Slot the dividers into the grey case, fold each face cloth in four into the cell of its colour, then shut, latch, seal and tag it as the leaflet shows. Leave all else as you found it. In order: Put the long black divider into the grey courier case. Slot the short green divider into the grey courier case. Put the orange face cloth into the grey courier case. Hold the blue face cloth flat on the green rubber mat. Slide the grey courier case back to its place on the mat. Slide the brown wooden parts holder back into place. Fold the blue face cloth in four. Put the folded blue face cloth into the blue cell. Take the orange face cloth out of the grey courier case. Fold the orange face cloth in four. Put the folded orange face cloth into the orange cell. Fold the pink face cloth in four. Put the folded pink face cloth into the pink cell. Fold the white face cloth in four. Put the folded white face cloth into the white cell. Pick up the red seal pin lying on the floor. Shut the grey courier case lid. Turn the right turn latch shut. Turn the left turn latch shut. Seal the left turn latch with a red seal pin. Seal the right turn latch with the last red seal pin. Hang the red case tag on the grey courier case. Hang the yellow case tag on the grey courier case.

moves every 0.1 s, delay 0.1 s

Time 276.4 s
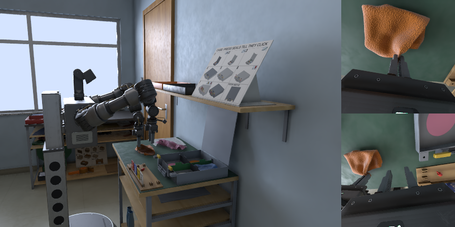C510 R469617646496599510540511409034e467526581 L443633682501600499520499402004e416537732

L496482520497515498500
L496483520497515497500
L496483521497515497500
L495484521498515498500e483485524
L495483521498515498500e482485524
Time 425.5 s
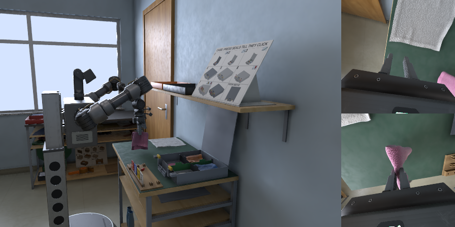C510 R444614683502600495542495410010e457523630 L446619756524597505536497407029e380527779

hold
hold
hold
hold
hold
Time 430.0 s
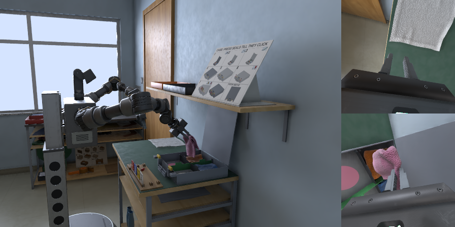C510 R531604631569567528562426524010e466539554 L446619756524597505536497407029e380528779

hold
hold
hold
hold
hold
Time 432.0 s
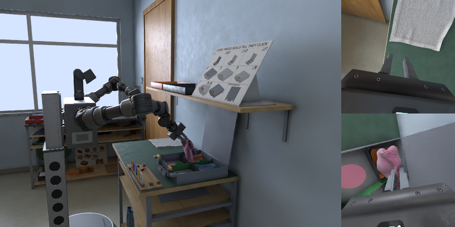C510 R527610629566570526565429526010e466541554 L446619756524597505536497407029e380528779

R486506495
R485506495
R486506494
R487507494499500501500
R487508495
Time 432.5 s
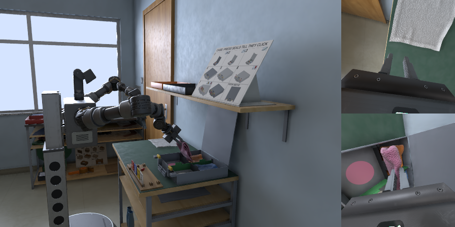C510 R519614626566571526566429526010e465543550 L446619756524597505536497407029e380528779

R487508495
R487509495
R487510495500500501500
R487510496
R488510496499500501500
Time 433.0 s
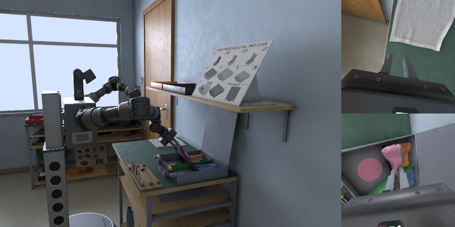C510 R513619624565572526567430526010e465544548 L446619756524597505536497407029e380528779

R488511495499500501500e500509495
R488511495499500502500e500510495
R487511495499500502500
R487510495499500502500
R487510495499500503500
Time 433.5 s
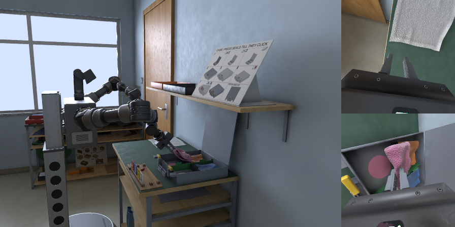C510 R506625621563574525569433527010e465549546 L446619756524597505536497407029e380528779

R487510495499500504500
R487511495498500504500
R489510496498500503500
R490509497499500503500
R493506498499500503500
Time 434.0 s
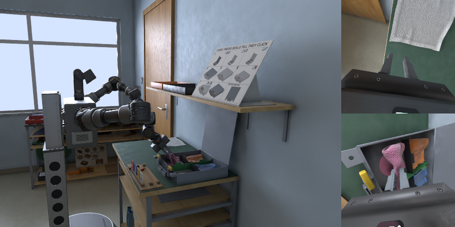C510 R501630619559577523572437529010e465550546 L446619756524597505536497407029e380528779

R495503498
R498501499
hold
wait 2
R500500500500500501500
R499501500499500502500
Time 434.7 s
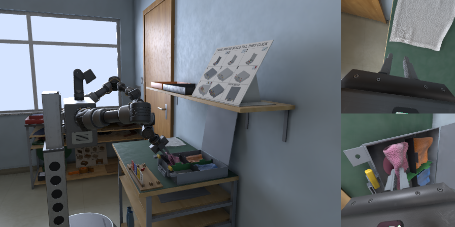C510 R499631618557579522573439529010e465550546 L446619756524597505536497407029e380528779

R499502500499500504500
R498503500498499506500
R498505500497499507500
R498506500497500508500
R497506499497500509500
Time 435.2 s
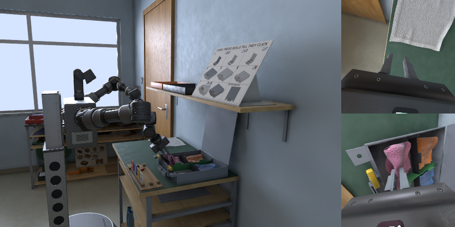C510 R498633618550584520578446532010e466549548 L446619756524597505536497407029e380528779

R497506499496500509500
R497506500496500509500
R498506500496500509500e504494510
R498506500497500509500e503494509
R498505500497500509500
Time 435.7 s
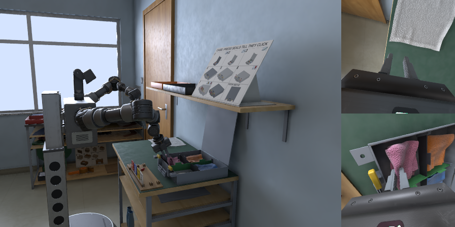C510 R497636618536592514586462535010e467547553 L446619756524597505536497407029e380527779

R498505499497500508500
R498504499497500507500
R498503500498500505500
R499501500499500503500
R500501500
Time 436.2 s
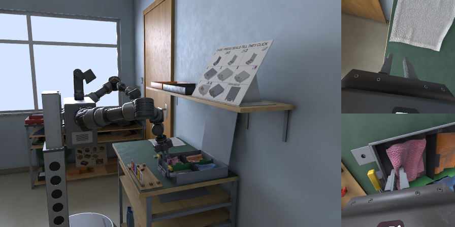C510 R496638618525596510589473536010e469546556 L446619756524597505536497407029e380528779

hold
hold
hold
R500499500500500501512
R500498500
R500497500499500501500
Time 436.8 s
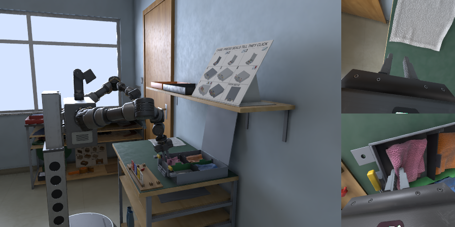C510 R496638618524597510590474536019e469546556 L446619756524597505536497407029e380528779

R500497500
R500497501
R500497500500500501500
R500497500
R500496500
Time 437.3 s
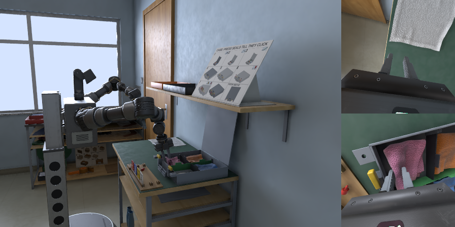C510 R496637618522597509590476536022e469545557 L446619756524597505536497407029e380528779

hold
hold
hold
hold
R500498500
R500496500
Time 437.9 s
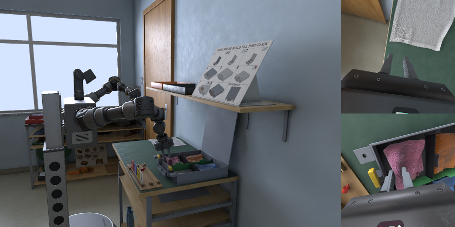C510 R496636618522597509590476536022e469545557 L446619756524597505536497407029e380528779

R499492500
R499489500500501500500
R500485500500502500500
R502483500499504499500
R503482501500505499500
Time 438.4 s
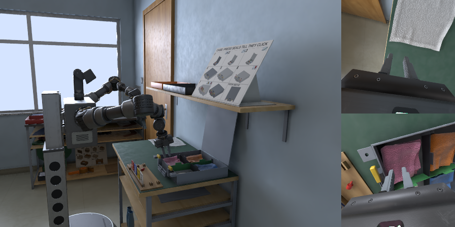C510 R497630618523597508591475533022e467541557 L446619756524597505536497407029e380528779

R503483502500506499500
R503484501500507499500
R503487501500506499500
R502491501500505500500
R502494501500503500500
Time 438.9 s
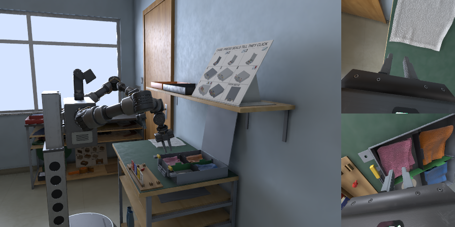C510 R498623618525597506593474524022e467538558 L446619756524597505536497407029e380528779

hold
hold
hold
R501501499500500500497
R503503499500499501500
R505506499500498501497
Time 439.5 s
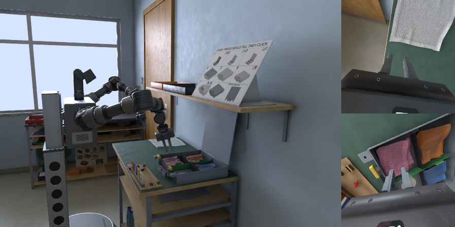C510 R499622618525597506594474523019e467537559 L446619756524597505536497407029e380528779

R508509498499497502500
R510512497499496503497
R512514497499496504500
R513516497499496504497
R513516497499495503500
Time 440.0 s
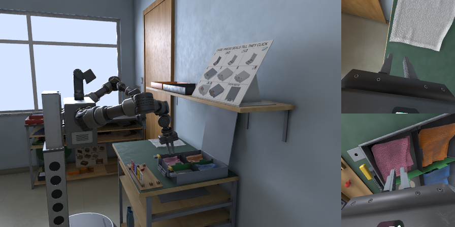C510 R504629617519598505594480530010e469541560 L446619756524597505536497407029e380528779

R511516498499496504497e505506508
R508517498499497504500
R506518499499498504497
R505519499498498505500
R505518500498498505500
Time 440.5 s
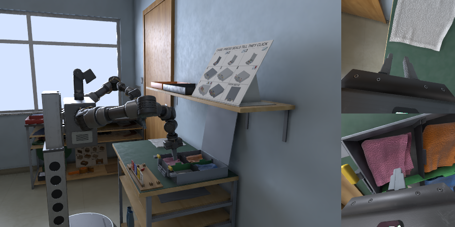C510 R508637616512599504593487535000e471545564 L446619756524597505536497407029e380527779

R504515500499499503500
R502509500500499502500
R501505499
hold
R500501500499500500500
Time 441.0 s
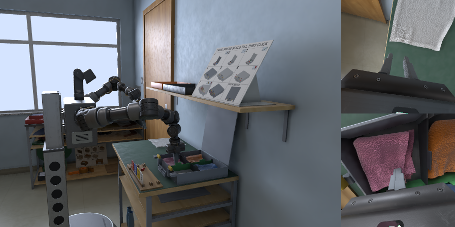C510 R510643616507600503593492537000e473549568 L446619756524597505536497407029e380527779

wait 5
R500501500
hold
R500501500
R500501500
hold
R500501500
hold
hold
R500501500
